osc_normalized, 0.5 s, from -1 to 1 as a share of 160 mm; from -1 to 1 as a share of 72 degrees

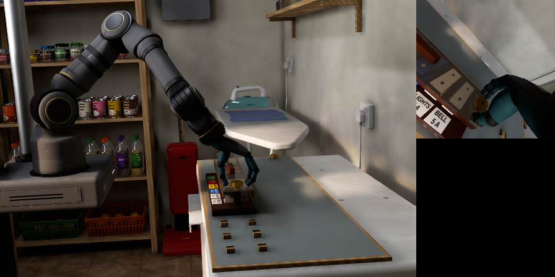R 501 -145 88, 0 0 -100, 100 -4 0, 40, tips 13 13 104, 20 65 105, 5 66 105. Base. Camera 386 -1245 399, 5 98 -18, 100 -5 -4

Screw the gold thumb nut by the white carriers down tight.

[0.008, -0.007, -0.002, -0.002, 0.001, 0.462, 0.01, 0.000, 0.000, 0.000, 0.000, 0.000, 0.000, 0.000, 0.000, 0.000, 0.000, 0.000, 0.000]
